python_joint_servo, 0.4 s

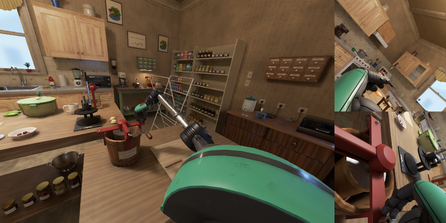R joints 57 63 -18 59 73 -75 -54, 551 -600 1059, 14 -26 -96, 88 47 1, 17, tips 14 30 125, 24 61 126, 6 63 126, -10 40 66, -21 39 59. L joints 17 -4 13 134 13 -45 67, 529 255 1245, 83 -54 9, -51 -82 -25, 96, tips 15 12 123, 21 -106 124, 4 -106 125, -13 -107 122, -28 -104 102. Torso joints 283. Base. Head -60 18. Camera 75 -81 1387, 45 -82 -35, -86 -50 7
right.servo_j([0.995, 1.091, -0.314, 1.027, 1.270, -1.306, -0.942])
right.gripper.move(0.017)
right.move_thumb(0.014, 0.030, 0.125)
right.move_index(0.024, 0.061, 0.126)
right.move_middle(0.006, 0.063, 0.126)
right.move_ring(-0.010, 0.040, 0.066)
right.move_little(-0.021, 0.039, 0.059)
left.servo_j([0.305, -0.077, 0.223, 2.339, 0.231, -0.779, 1.164])
left.gripper.move(0.096)
left.move_thumb(0.015, 0.012, 0.123)
left.move_index(0.021, -0.106, 0.124)
left.move_middle(0.004, -0.106, 0.125)
left.move_ring(-0.013, -0.107, 0.122)
left.move_little(-0.028, -0.104, 0.102)
torso.move(0.283)
base.move(0.000, 0.000, 0.000)
head.move(-1.048, 0.320)

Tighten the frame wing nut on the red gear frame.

right.servo_j([0.996, 1.086, -0.373, 1.145, 0.906, -1.315, 0.136])
right.gripper.move(0.000)
right.move_thumb(0.016, 0.038, 0.122)
right.move_index(0.023, 0.056, 0.124)
right.move_middle(0.006, 0.058, 0.124)
right.move_ring(-0.009, 0.040, 0.062)
right.move_little(-0.020, 0.040, 0.056)
left.servo_j([0.308, -0.077, 0.223, 2.339, 0.230, -0.782, 1.165])
torso.move(0.282)
head.move(-1.046, 0.320)
